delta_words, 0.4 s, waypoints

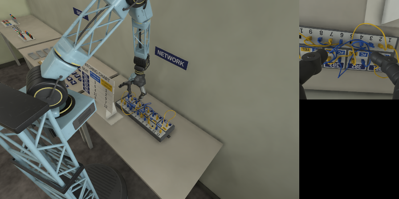R -57 792 882, -14 99 -10, -77 -5 64, 75, tips 0 -50 175, 30 124 156, 0 48 178, -30 124 157. Base. Camera 1050, 4 69 73, 100 -6 0

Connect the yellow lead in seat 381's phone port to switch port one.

R right 55 up 3 near 57 tipaway 7 cw 4 tipright 9 open 1t500499500i500500500m500500500r500500500 B500500500
